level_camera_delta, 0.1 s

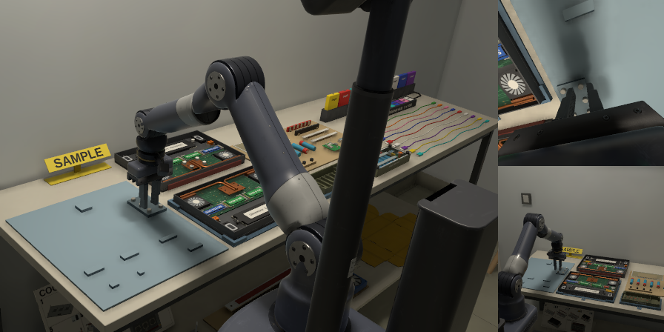R -181 762 1293, 0 100 1, -69 0 -72, 24. Base. Camera 809, 5 44 90, 99 -10 0

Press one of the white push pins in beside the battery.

R501512500 B500500500
